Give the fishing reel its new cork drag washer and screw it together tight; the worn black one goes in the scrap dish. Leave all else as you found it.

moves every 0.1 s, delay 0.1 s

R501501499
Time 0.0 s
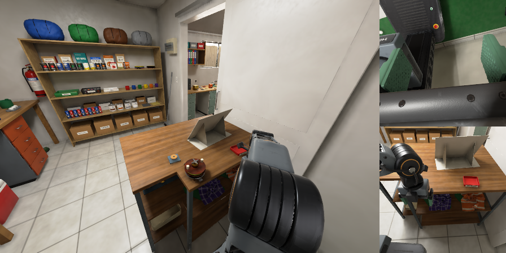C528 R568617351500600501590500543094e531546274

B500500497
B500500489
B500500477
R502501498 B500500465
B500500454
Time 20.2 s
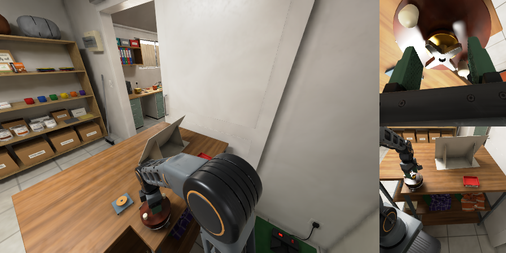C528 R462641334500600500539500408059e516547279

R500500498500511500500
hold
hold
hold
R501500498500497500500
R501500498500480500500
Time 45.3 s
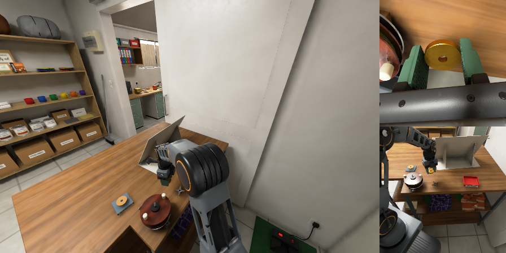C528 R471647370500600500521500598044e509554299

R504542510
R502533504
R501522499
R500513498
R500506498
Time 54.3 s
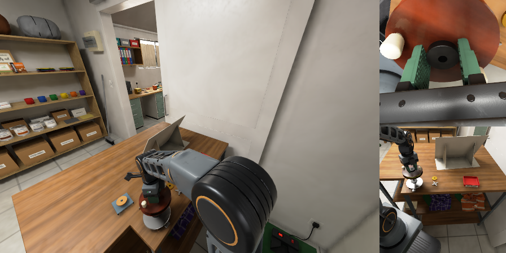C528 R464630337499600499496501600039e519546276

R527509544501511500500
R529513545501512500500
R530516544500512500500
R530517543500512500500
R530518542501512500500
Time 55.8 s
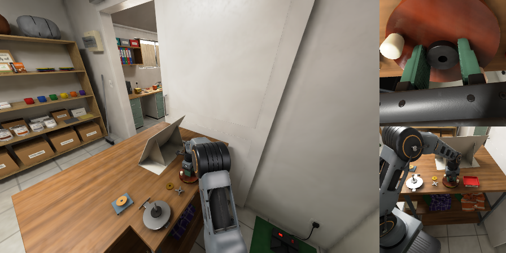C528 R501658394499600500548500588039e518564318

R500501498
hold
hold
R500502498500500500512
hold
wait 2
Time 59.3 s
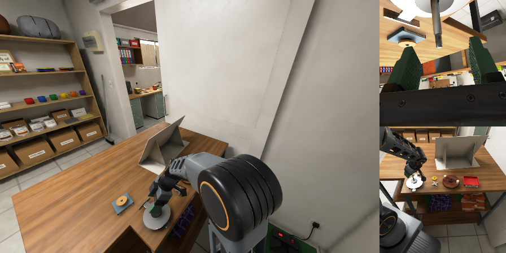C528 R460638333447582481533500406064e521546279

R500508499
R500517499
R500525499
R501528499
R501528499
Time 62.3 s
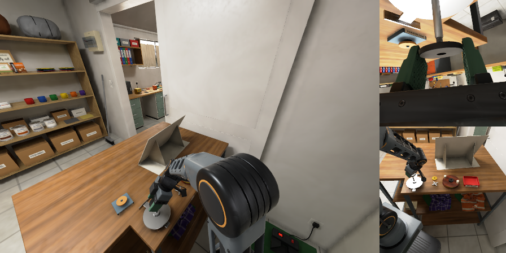C528 R460638334447582481533500406049e521547280

R515489528500506500500
R522494539500508500500
R526498544500510500500
R528501545500510500500
R529503545501510500500
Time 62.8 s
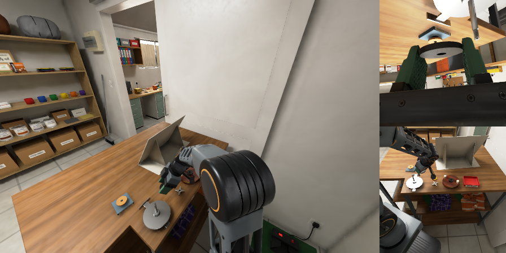C528 R470633352444582488520499402049e522547284

R529504545501510500500
R530505544501510500500
R530506544500511500500
R531508544500511500500
R531509543501510500500
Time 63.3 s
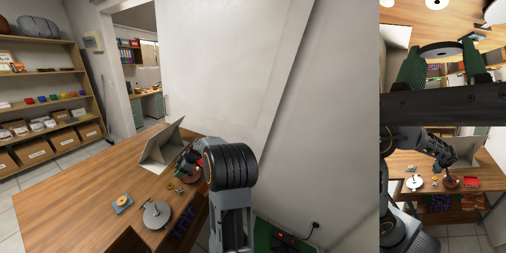C528 R485635376443582498502499400049e523552298

R531509543501510500500
R531509543501511500500
R531511543500511499500
R532512542500511499500
R532514541501511500500
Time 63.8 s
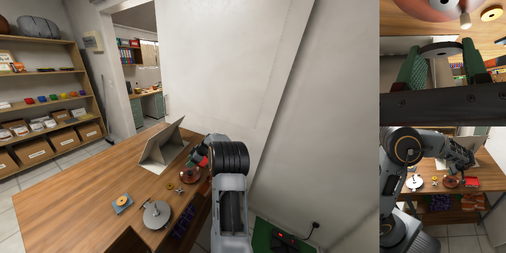C528 R502640399444583509484499401049e528560313

R532515541501511500500
R531517541501511500500
R529518539501510500500
R525520533501509500500
R519520525500507500500
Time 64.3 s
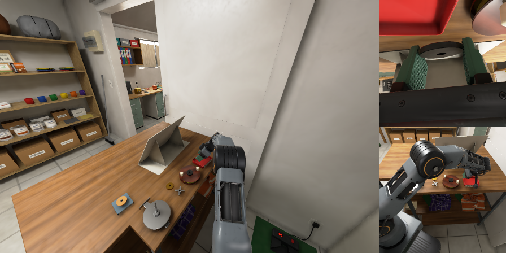C528 R518648421447582519466500406049e535574328

R512518514500505500500
R505515506
hold
R500503498
hold
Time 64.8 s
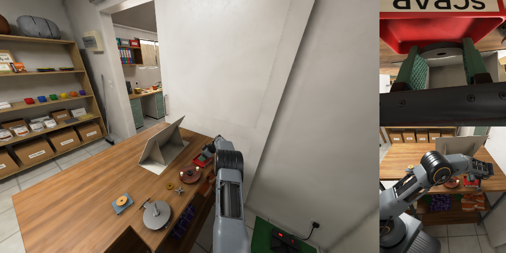C528 R522655427448582522460499408049e538583334

hold
R498504503
R497507507
R497512506
R499513501
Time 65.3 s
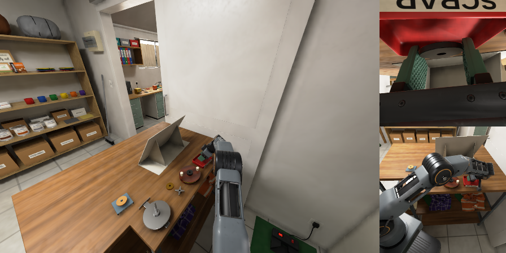C528 R521657429448582522461499408049e538586335

R500512498
R500509498
R500506498
hold
hold
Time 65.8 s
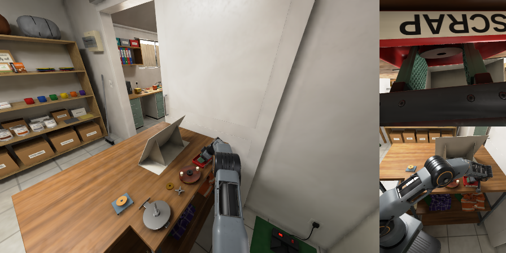C528 R521661430448582522460500408049e538589337

hold
hold
R500500497500500500510
R500500497500500500507
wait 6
R501490497
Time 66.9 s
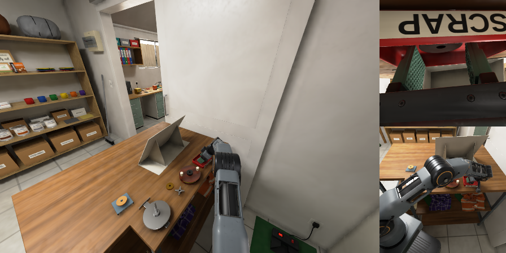C528 R521661430448583522460500408056e538589337

R500478497
R498472495
R492473490500498500509
R482478481500496500500
R472483471501495500500
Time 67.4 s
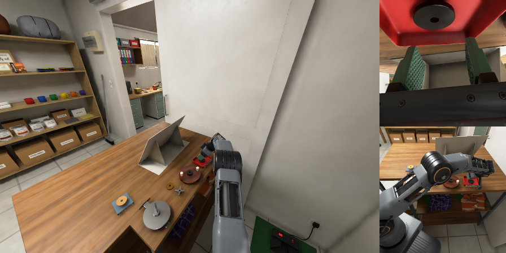C528 R520651429448583522461500408056e537583334

R465488463500493500500
R463492460500492500500
R462494460500491501500
R461496459500491501500
R461497459499490500500
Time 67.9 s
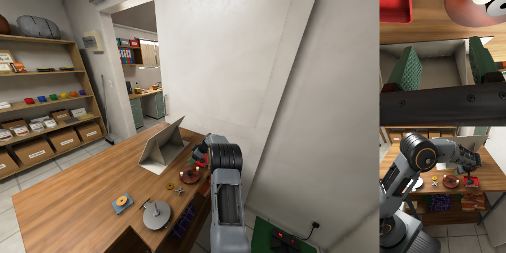C528 R502645411446582516473501404065e529568322

R461497459500490500500
R461498460500489500500
R461498460500489500500
R460499460499488500500
R460499461499488501500
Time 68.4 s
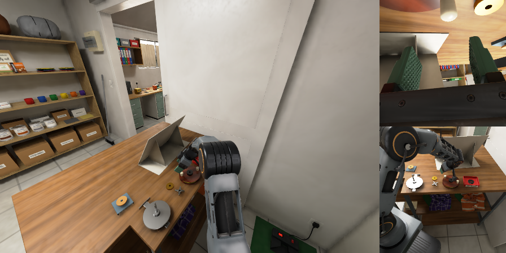C528 R481644391444583506491501400065e521559311

R459500463500488501500
R458501464500488500500
R456501465500487500500
R455501467500487500500
R455502470500487501500
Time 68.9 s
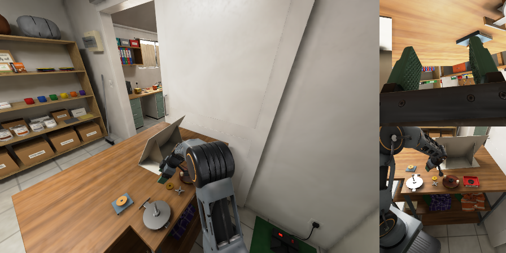C528 R459643372444583493513500401065e514556304

R454503471500488501500
R452504473499488500500
R451505475500488500500
R451506476500489500500
R453506477500490501500
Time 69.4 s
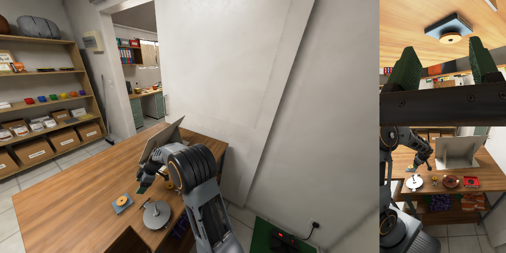C528 R434645358447583480535500406065e503559304

R458508480500491501500
R464510484500492501500
R476511489500495500500
R487510494500498500500
R496506497
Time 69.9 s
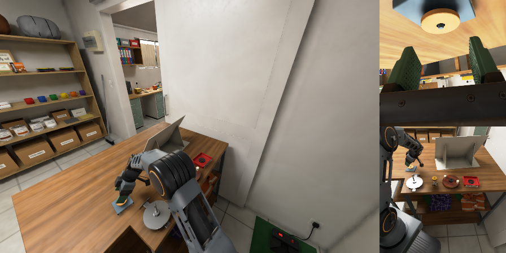C528 R413649349451583472549500413065e491566305

R500502499500500501500
hold
hold
R502506497
R503512496
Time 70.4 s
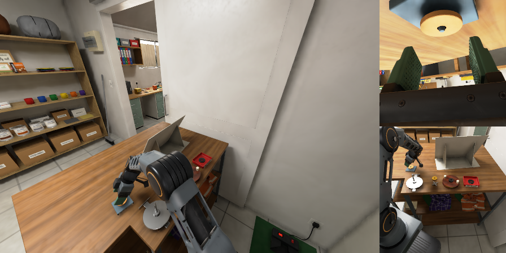C528 R412651348451582472549500413065e490567306

R503517497
R502517498
R501513498
R501508498
R501505499
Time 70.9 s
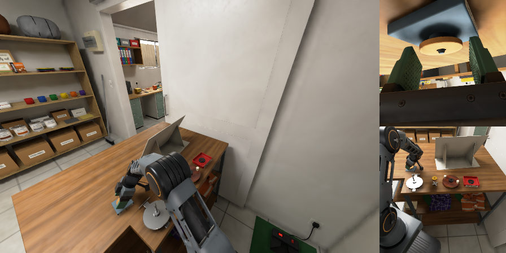C528 R412658348451582472549500413065e488569307

R501502499
hold
R501500498500500500479
hold
hold
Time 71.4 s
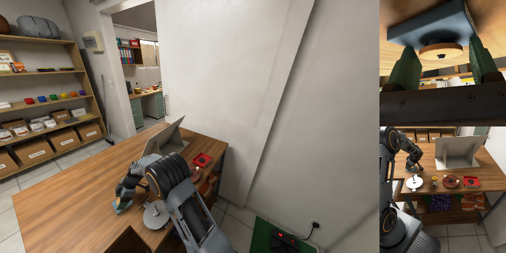C528 R412659347451582472549500413065e488569308

hold
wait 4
R501500499500500500493
R501500499500500500504
hold
hold
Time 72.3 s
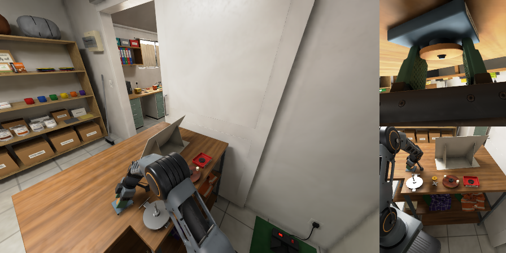C528 R412659348451582472549500413048e488569308

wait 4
R501494498
R502487498
R507482496
R515481494500501500500
R527478492500503500500
R536477489500504500500
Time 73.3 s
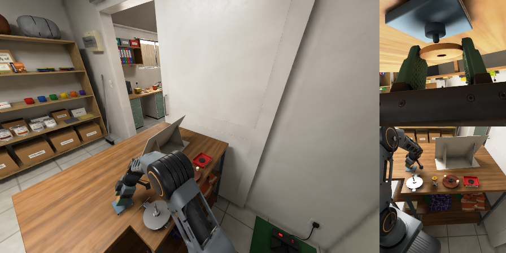C528 R415653347451582472549500413048e492565305

R542478486500504500500
R544480485500504500500
R545481485500504500500
R545483486500505500500
R545485486500505500500
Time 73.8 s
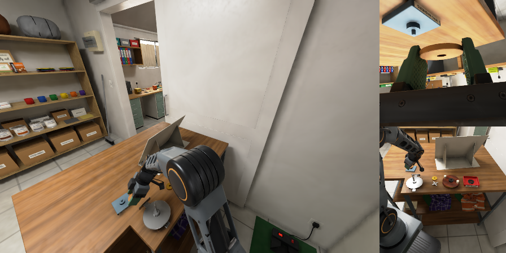C528 R436641341448582477542501409048e507552293

R545488485500504499500
R540492487499503499500
R533497489499503500500
R521503493500502500500
R512506495
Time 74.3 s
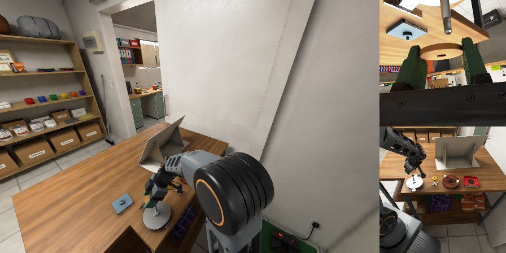C528 R457636335446582480535500406048e520547280

R505505497
hold
R501501499
hold
R501502499
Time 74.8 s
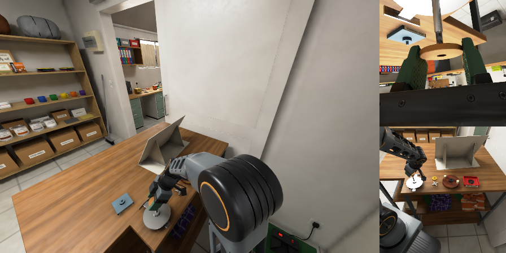C528 R460637334447582481534500406048e521546279

R501507499
R501513499
R501518499
R501520498
R501522498
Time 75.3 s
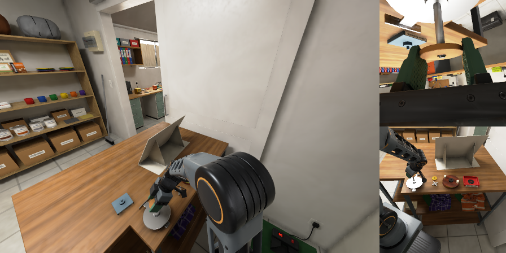C528 R460642334447582481534500406048e520547281

R501522499
R501521499
R501520499
R501516498
R501511498
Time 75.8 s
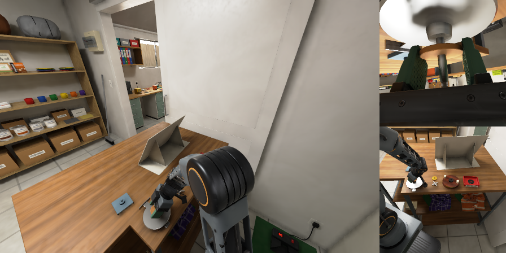C528 R460653334447582481534500406048e516549289

hold
R501502499
hold
hold
R500501499500500500510
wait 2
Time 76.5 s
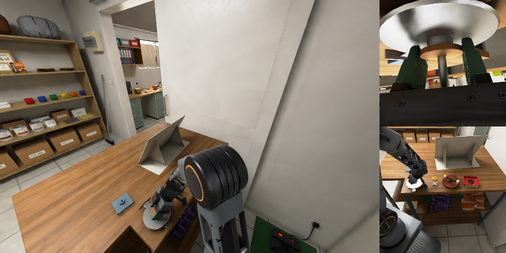C528 R460656334447582481534500406048e515550291

hold
hold
hold
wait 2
R501493498
R501484498
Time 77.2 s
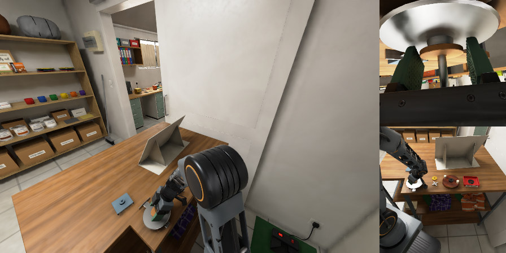C528 R460656334446582481534500406058e515550291

R501477499
R500475499
R500474499
R502474500500499500500
R506478507501492498500
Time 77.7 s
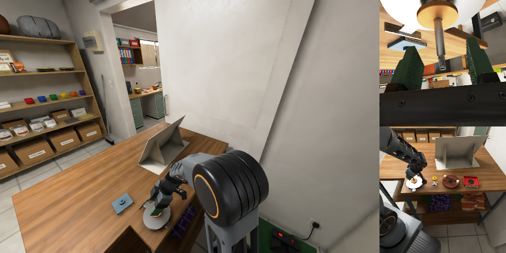C528 R460643334447582481534500406058e519547283

R511484515502483496495
R518491525503471493500
R524495532505463492500
R528499536507459492500
R529501537509458493500
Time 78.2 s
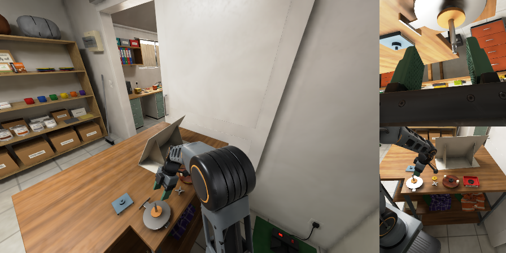C528 R468636346467588467572500430056e517549289

R529503538510458494500
R528505539511457496500
R528506538511457498500
R528507538512457499500
R528508538512458501500
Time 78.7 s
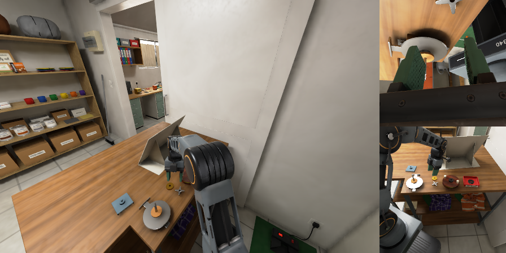C528 R483638366499596472600501500053e514555303

R527509537511458503500
R525511537510457505500
R524513536510457506500
R523516534509460507500
R520518529507465507500
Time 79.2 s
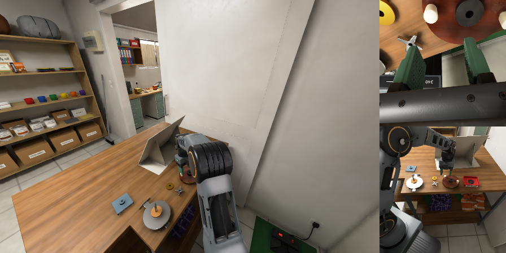C528 R496643386505600494573501569053e516559310

R514518520504475506500
R507516509503487504500
R503509502502495501500
hold
R500501499
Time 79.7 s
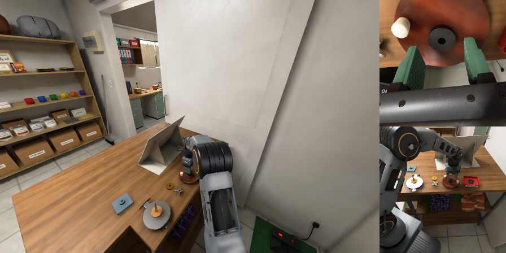C528 R501650394500600500548500588053e518562315

hold
R500502498
R500507498
R500513498
R500517498
R500517498
